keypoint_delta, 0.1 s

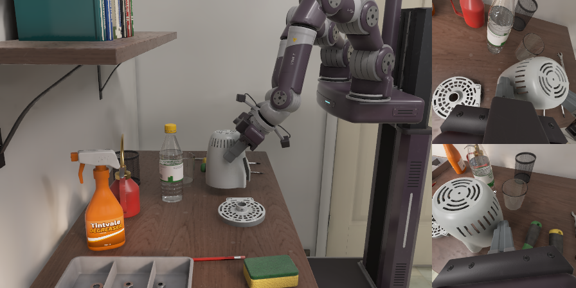R 39 375 1247, -70 64 -32, -48 -8 87, 0. L 40 360 1113, -63 75 20, 14 -14 98, 0. Camera 1246, 0 28 96, 100 -1 0

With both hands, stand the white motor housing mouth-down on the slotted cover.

R504470456505502494504501493 L510479463500498509500501500
